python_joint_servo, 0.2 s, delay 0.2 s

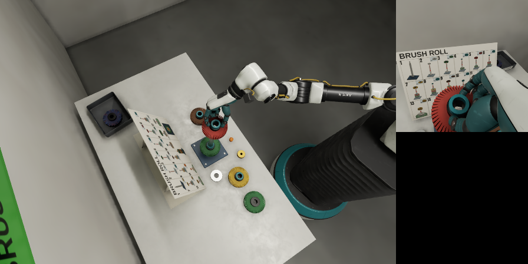R joints 52 54 82 45 -86 47, 568 -573 329, 36 35 -87, 69 -72 -1, 23, tips 16 21 124, 15 73 126, 6 45 63, -10 43 56, -22 42 51. Torso joints 287. Base. Camera 870 -367 1145, -26 -26 -93, -74 67 2
arm.servo_j([0.903, 0.946, 1.431, 0.787, -1.500, 0.817])
arm.gripper.move(0.023)
arm.move_thumb(0.016, 0.021, 0.124)
arm.move_index(0.015, 0.073, 0.126)
arm.move_middle(0.006, 0.045, 0.063)
arm.move_ring(-0.010, 0.043, 0.056)
arm.move_little(-0.022, 0.042, 0.051)
torso.move(0.287)
base.move(0.000, 0.000, 0.000)

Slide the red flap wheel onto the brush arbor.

arm.servo_j([0.777, 0.973, 1.473, 0.802, -1.407, 0.875])
arm.gripper.move(0.008)
arm.move_thumb(0.017, 0.039, 0.120)
arm.move_index(0.017, 0.054, 0.121)
arm.move_middle(0.006, 0.044, 0.064)
arm.move_little(-0.021, 0.041, 0.052)
